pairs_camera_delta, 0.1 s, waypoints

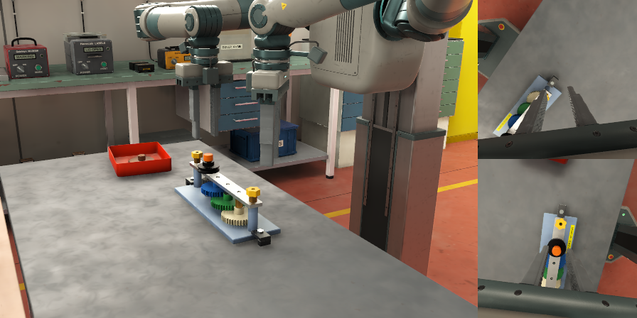R -81 -66 1238, -1 95 30, 88 -14 45, 37. L 59 -7 978, -1 95 30, -24 29 -92, 43. Base. Camera 1286, 0 -95 -30

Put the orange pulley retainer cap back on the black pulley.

R: position x=-15 y=-39 z=+24 rotation rx=+0.2 ry=+0.0 rz=-0.1 | L: position x=+0 y=+0 z=+1 rotation rx=+0.1 ry=+0.0 rz=-0.3 | base forward=+0 left=+0 turn_left=+0.0
